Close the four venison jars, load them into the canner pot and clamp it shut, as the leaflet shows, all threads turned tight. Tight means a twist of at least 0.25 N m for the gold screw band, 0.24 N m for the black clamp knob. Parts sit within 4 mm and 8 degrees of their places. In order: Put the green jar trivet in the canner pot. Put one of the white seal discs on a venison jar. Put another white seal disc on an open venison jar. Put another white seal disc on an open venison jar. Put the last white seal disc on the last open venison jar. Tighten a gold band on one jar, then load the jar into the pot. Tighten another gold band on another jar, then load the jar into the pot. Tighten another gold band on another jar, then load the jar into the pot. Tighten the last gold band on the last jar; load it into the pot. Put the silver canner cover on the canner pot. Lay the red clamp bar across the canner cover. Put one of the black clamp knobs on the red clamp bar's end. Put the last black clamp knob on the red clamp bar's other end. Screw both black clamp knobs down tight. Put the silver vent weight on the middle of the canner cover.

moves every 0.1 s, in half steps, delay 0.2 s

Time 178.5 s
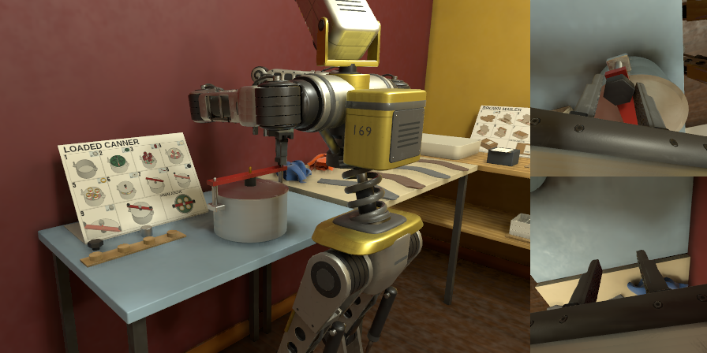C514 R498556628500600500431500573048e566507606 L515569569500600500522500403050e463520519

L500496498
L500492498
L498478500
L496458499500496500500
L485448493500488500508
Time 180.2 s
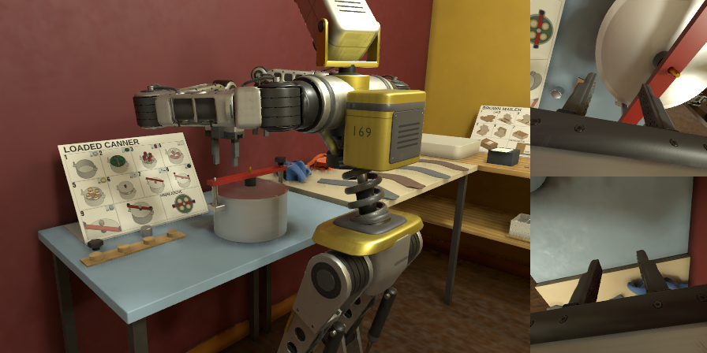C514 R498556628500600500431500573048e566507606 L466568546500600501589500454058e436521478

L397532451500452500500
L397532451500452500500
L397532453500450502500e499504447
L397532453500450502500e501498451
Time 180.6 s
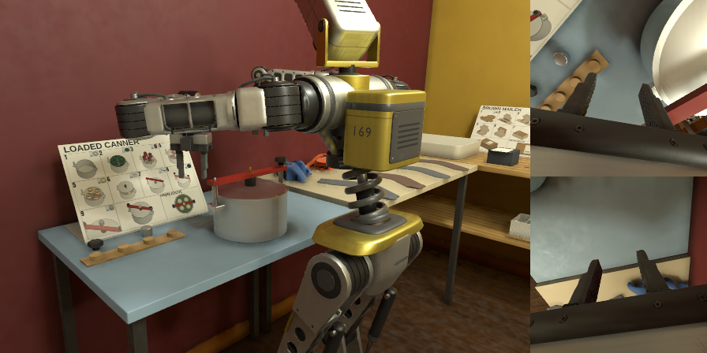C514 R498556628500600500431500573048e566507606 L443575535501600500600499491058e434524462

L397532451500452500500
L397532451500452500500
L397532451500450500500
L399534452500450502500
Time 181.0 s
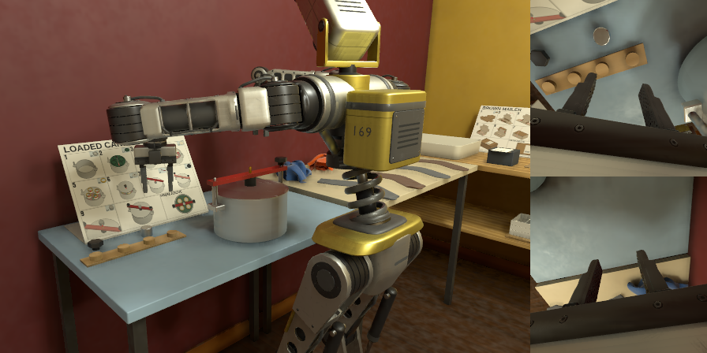C514 R498556628500600500431500573048e566507606 L420583525501600501596499529058e434525453

L399534452500452502500
L406538457500456500500
L419546463500462500500
L440552473500472502500
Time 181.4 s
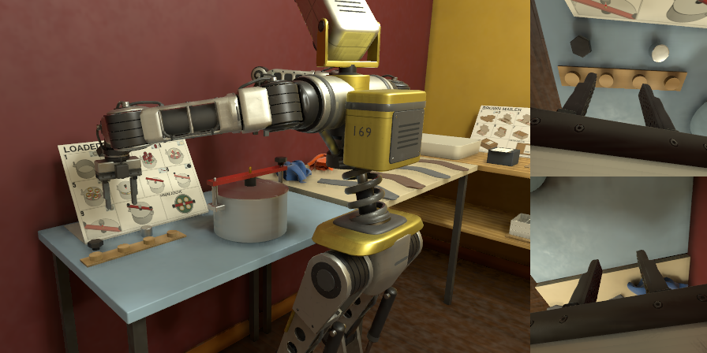C514 R498556628500600500431500573048e566507606 L397590514501600501578499562058e434527453

L464552485500484502500
L483542495500492502500
L494524499
L500510502
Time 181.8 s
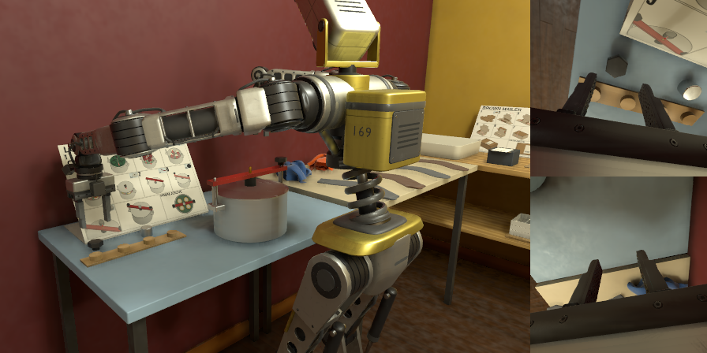C514 R498556628500600500431500573048e566507606 L386601508501600500565499576058e435532458

L502504502
hold
L500500500
hold
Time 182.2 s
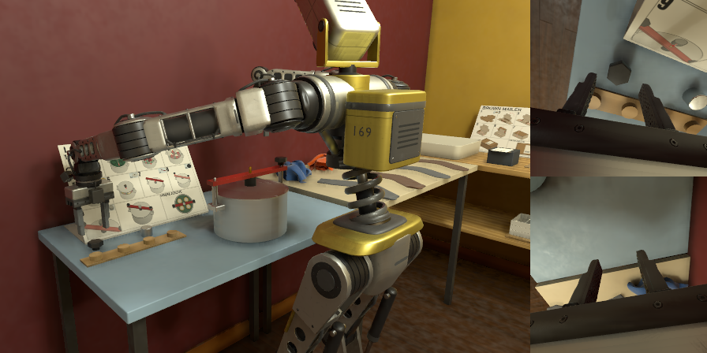C514 R498556628500600500431500573048e566507606 L386604509500600500565500576058e435533458

L500504500
L500512500
L500530502e502506513
L498552502
L498554502
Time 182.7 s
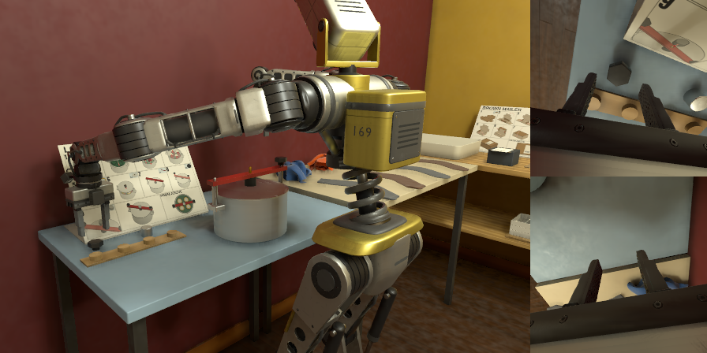C514 R498556628500600500431500573048e566507606 L385606509500600500565500576058e435533460

L500538500
L500518500
hold
hold
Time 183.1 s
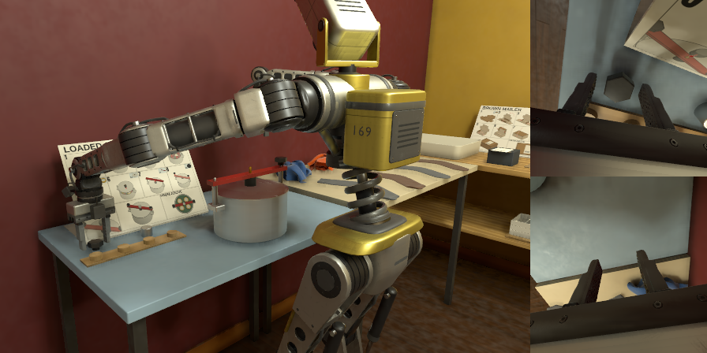C514 R498556628500600500431500573048e566507606 L385615509500600500565500576058e436537463

L500498500500500500460
L500500500500500500460
L500500500500500500460
L500500500500500500490
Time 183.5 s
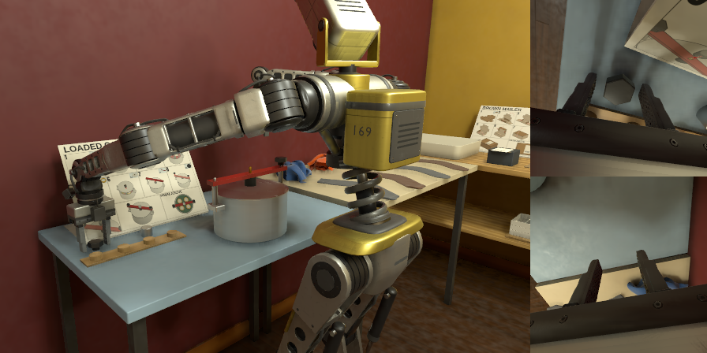C514 R498556628500600500431500573048e566507606 L385616509500600500565500576035e437537463

L500500500500500500490
L500500500500500500490
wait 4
L504496501500498500500
L512492502500494500500
L530478505500486500500
L549464509500476500500
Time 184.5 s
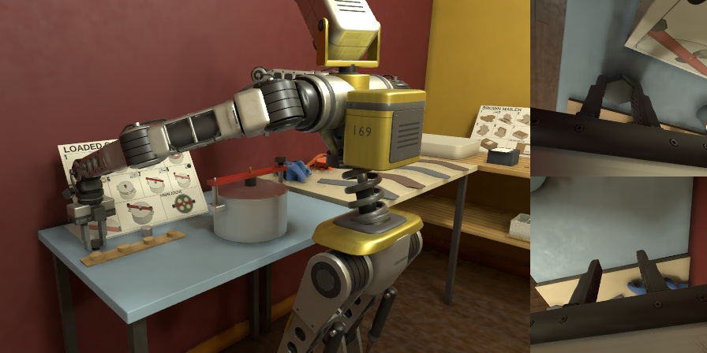C514 R498556628500600500431500573048e566507606 L386615509500600500564500577033e436537462

L571448511500466500500
L589436514500458498500
L596428517500454498500e498466455
L598426517498452498500
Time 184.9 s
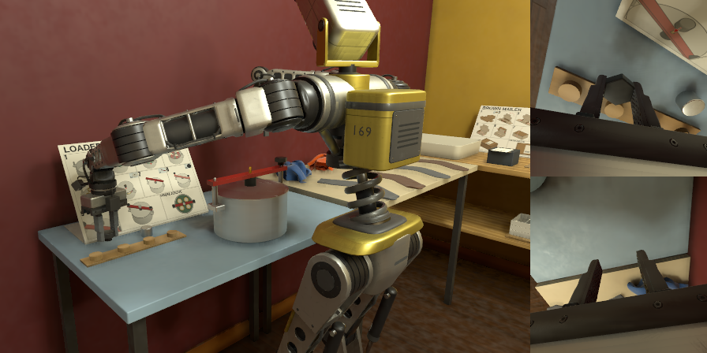C514 R498556628500600500431500573048e566507606 L399606511499600500546500589033e436532450

L601428516498452498500
L600428518500452498500
L601428516500452498500
L600426518500452498500
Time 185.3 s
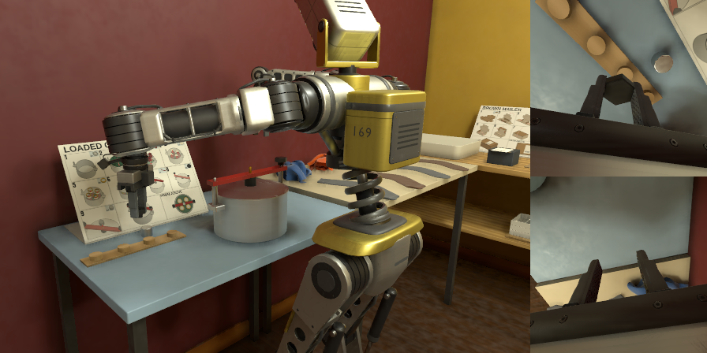C514 R498556628500600500431500573048e566507606 L420590515499600500512500599033e435526444

L600426518498452498500
L600426518498452498500
L598428519500452498500e491478537
L592432518500456498500e492474545
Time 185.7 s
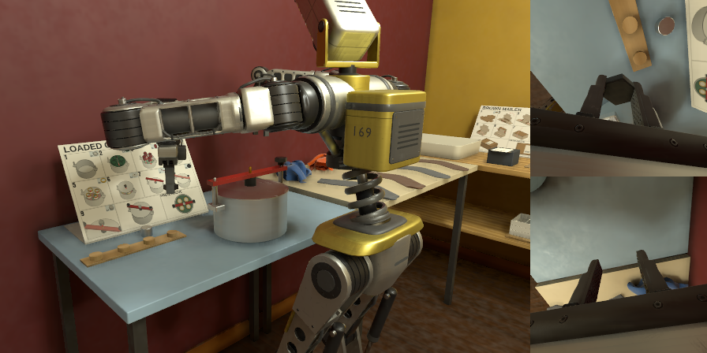C514 R498556628500600500431500573048e566507606 L443574518499600500476500597033e434523447

L579442514498464498500
L561458511498472500500
L537474507500482500500
L517486505500490498500
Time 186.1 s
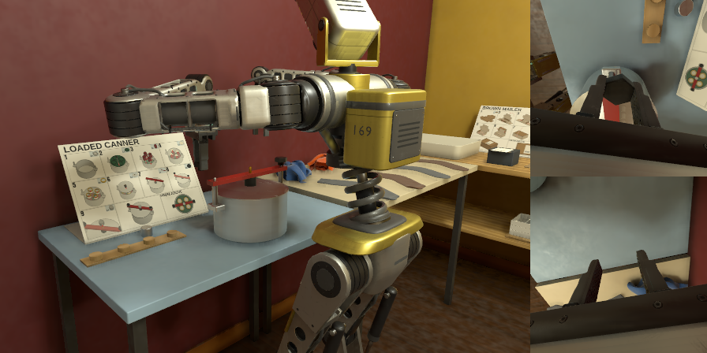C514 R498556628500600500431500573048e566506606 L461560521500600500448500585033e433518457

hold
hold
L500500500
hold
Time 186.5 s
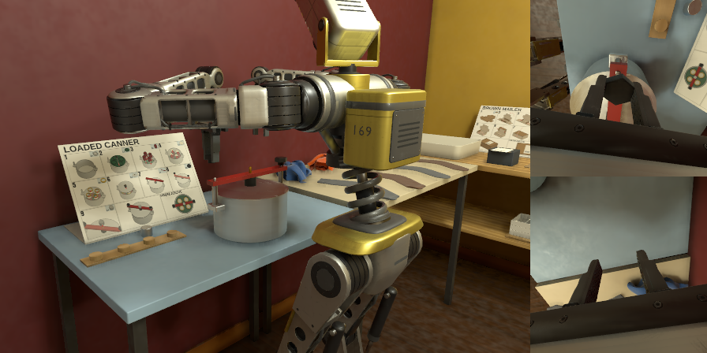C514 R498556628500600500431500573048e566506606 L465557522500600500442500581033e433518459

hold
L502506500
L504514503
L505530505
L507542505
L507540505
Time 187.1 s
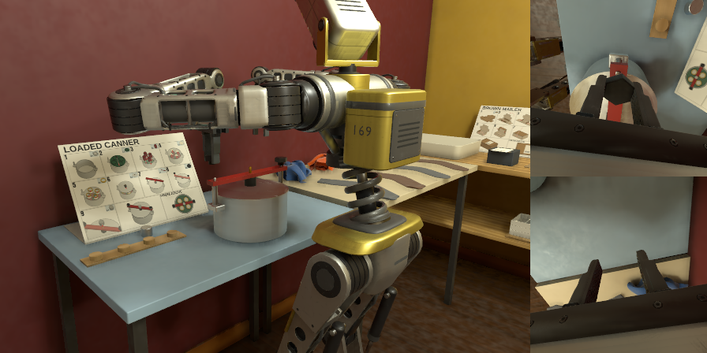C514 R498556628500600500431500573048e566506606 L465560522500600500442500581033e433519459

L506532503
L502522502
L500512500
L500506500
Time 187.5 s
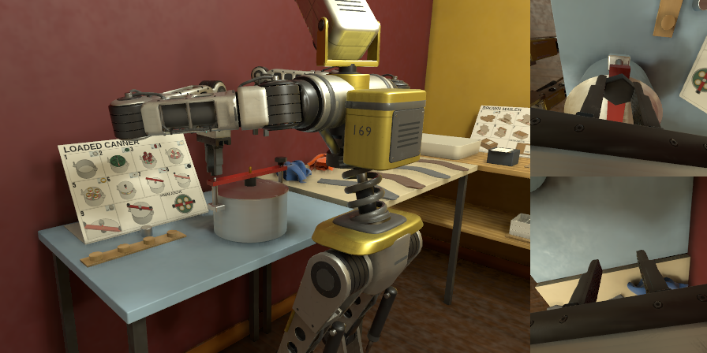C514 R498556628500600500431500573048e566506606 L467568523500600500442500581033e433523460

hold
hold
R500500498500496500500 L502502500500500500500
R501500492500490500510
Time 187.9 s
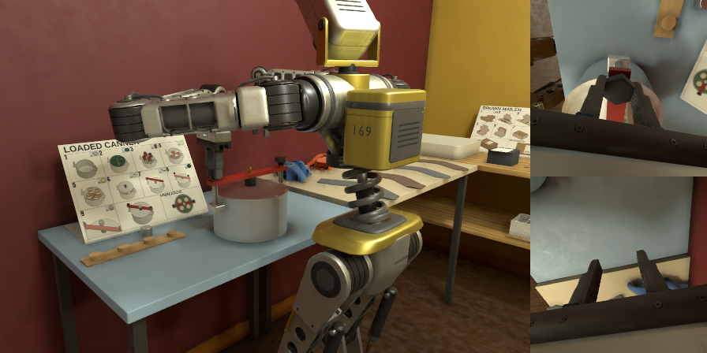C514 R498556628500600500431500573048e566506606 L466569523500600500442500581033e433523460

R508500479500474500500
R511500463500454500500
R516500446500432500500
R520500434500418500500
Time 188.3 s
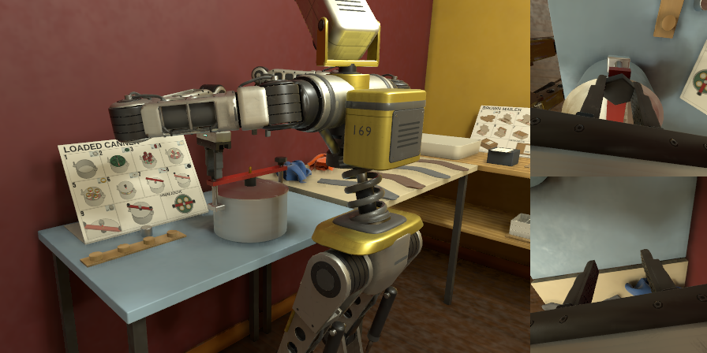C514 R499556625500600500421500562058e569507607 L466569523500600500442500581033e433523460

R521502429500410500500
R519502426500406498500
R521500427500406498500
R521500427498406498500
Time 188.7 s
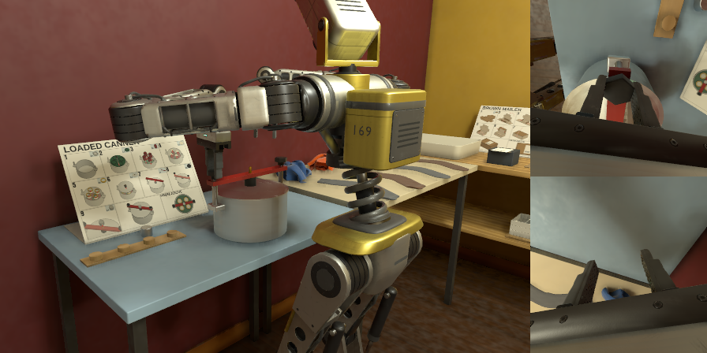C514 R503556608499600501400500493058e575507609 L466569523500600500442500581033e433523460

R521502427498406498500
R521502427498406500500
R521500427498406500500
R521500427500406498500
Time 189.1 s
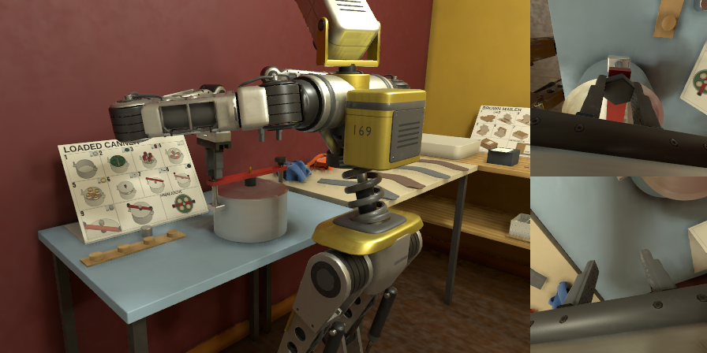C514 R508556592499600500430500428058e578508609 L466569523500600500442500581033e433523460

R521500427500408498500
R520500432498414500500
R516502444498428500500e487496496
R512502455500444500500
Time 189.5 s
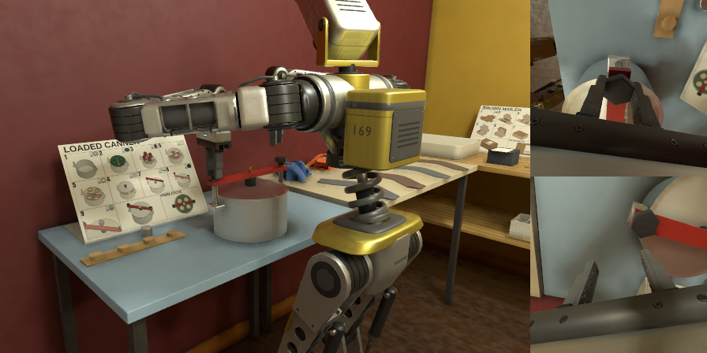C514 R512556577500600500485500401058e576509609 L466569523500600500442500581033e433523460

R507500473500466500500
R504498489500484500500
hold
hold
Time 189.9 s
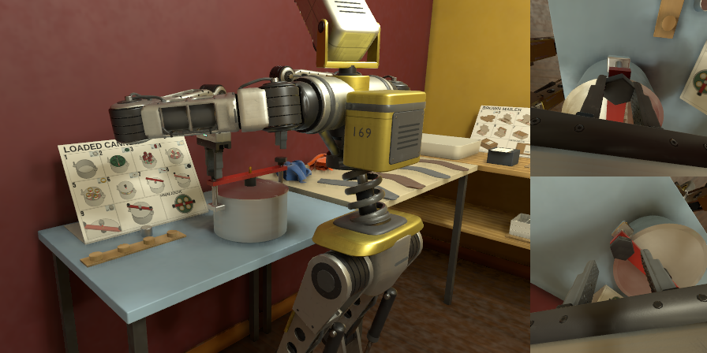C514 R514556569499600500521500402058e575509609 L466569523500600500442500581033e433523460

R500500500
hold
R500502500
R500506500
R500512500
R500526498
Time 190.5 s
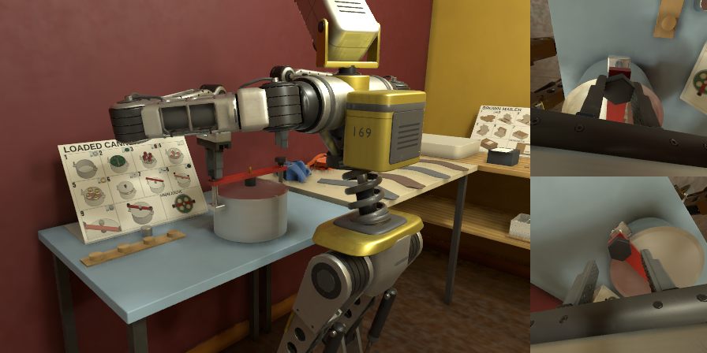C514 R514556569499600500522500403058e574509609 L466569523500600500442500581033e433523460

R498540498
R498546498
R500544498
R502530500
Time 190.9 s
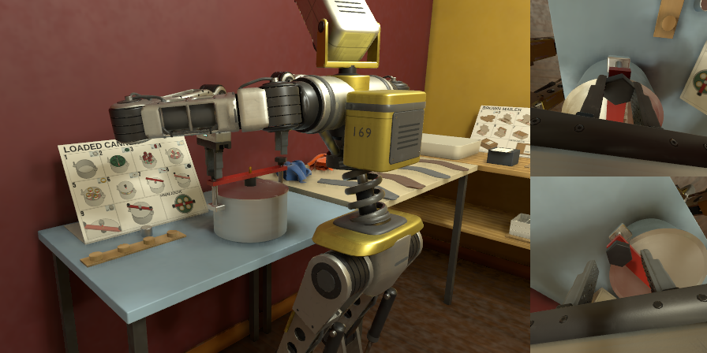C514 R514563568500600500522500402058e574513609 L466569523500600500442500581033e433523460

R500516500
hold
R500502500
R500500500500502500460
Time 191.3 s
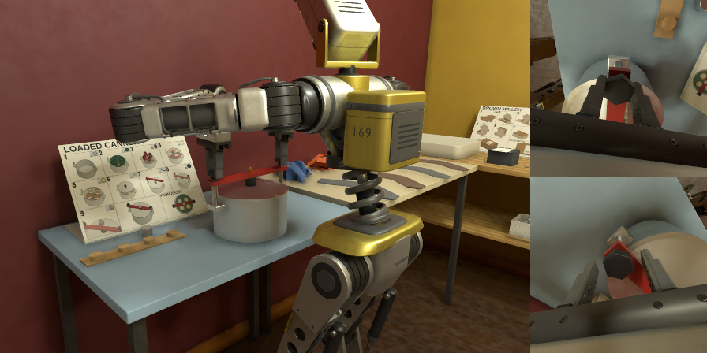C514 R514569568500600500522500402058e574515609 L466569523500600500442500581033e433523460

R500500500500502498460
R500500500500500498460
R500500500500500500490
R500500500500500500490
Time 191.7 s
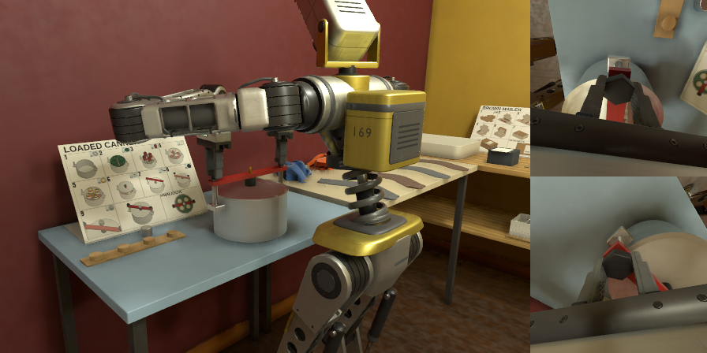C514 R514569568500600500521500402033e574515609 L466569523500600500442500581033e433523460

R500500500500500500490
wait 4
R500502500500546500500 L502502500500548498500e499492496
R500502500500594500500 L502502500500596498500
R500502500500610500500 L502502500500612500500
R500502500500612502500e502496500 L502502500500614498500
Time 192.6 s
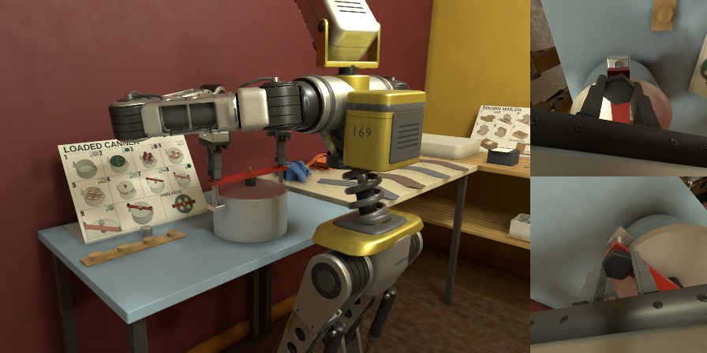C514 R514569568500600500487500401033e574515609 L466569523500600500474500596033e433522460

R500502500500612502500 L502502500500614498500
R500502500500612502500 L502502498500614500500
R500502500500612502500 L502502498500614500500
R500502500500612502500 L502502498500614500500
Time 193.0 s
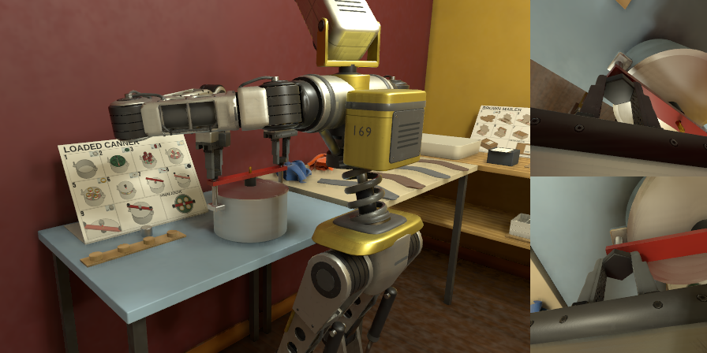C514 R514569568501600500417501445033e574515609 L466569523500600500557500582033e433522459

R500502500500612502500e502496500 L502502498500612500500e500494500
R500502500500612502500 L502502498498612500500
R500502500500612502500 L500502498498614500500
R498502500502614502500 L500502498500614500500
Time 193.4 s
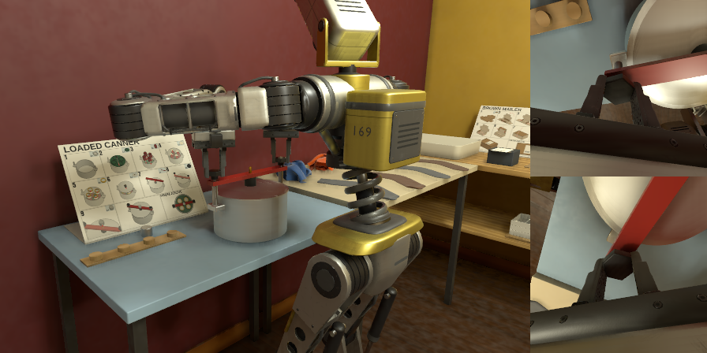C514 R514569568501600499404501527033e574515609 L466569523500600500599500511033e433522460

R498502500502614500500 L500502498500614500500
R498502500502612500500e498496500 L500502498500614500500
R498502500502612500500 L500502498500612500500
R498502500502612500500 L500502498500612500500e500494500
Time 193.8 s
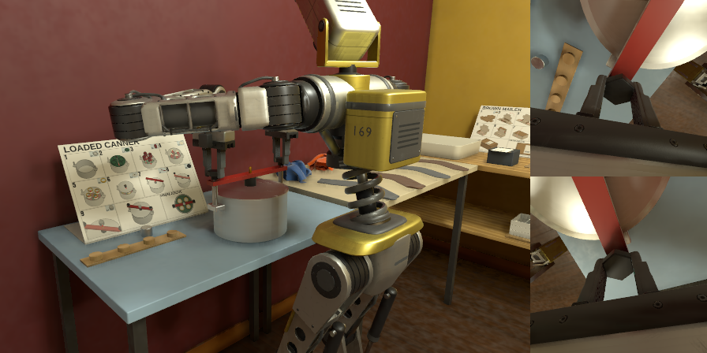C514 R515569568500600499458501591033e574515609 L467569523500600500572500431033e433522459

R498502500502612500500 L498502498500614500500
R498502500502612500500 L498502498500614500500
R498502502502612500500 L498502500500612500500
R498502502502612500500e498496500 L498502500500612500500
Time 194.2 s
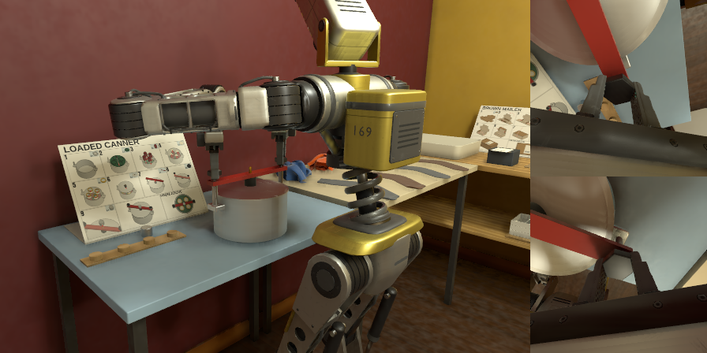C514 R515569568500600499540501591033e574515609 L467569523500600500494500400033e433522459

R498502502502612500500 L498502500500614500500
R498502502500612500500 L498502500500614500500
R498502502500612500500e498494500 L500502500500612500500e500494502
R500502502500612500500 L500502500500612500500
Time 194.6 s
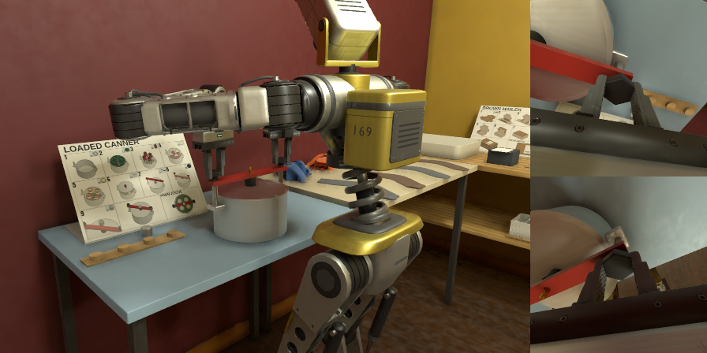C514 R514569568500600499596501530033e574515609 L467569523500600500420500439033e433522460

R500502502500612500500 L500502500500614500500
R500502502500606498500 L500502500500606500500
R500502502500566500500 L500502500500566500500
R500502502500522500500
